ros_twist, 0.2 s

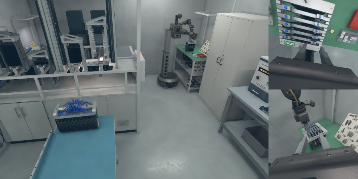R 438 -157 381, 30 91 -30, 95 -32 0, 42. L 448 24 306, 0 0 -100, 0 -100 0, 45. Base. Camera -1268 -3736 1252, 8 86 -51, 99 -10 -1

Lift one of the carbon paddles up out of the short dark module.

right_twist: {linear: {x: 0.000, y: 0.000, z: 0.000}, angular: {x: 0.00, y: 0.00, z: 0.00}}
right_gripper: {position: 0.042}
left_twist: {linear: {x: -0.001, y: -0.006, z: -0.025}, angular: {x: 0.00, y: 0.00, z: 0.00}}
left_gripper: {position: 0.045}
cmd_vel: {linear: {x: 0.000, y: 0.000}, angular: {z: 0.00}}
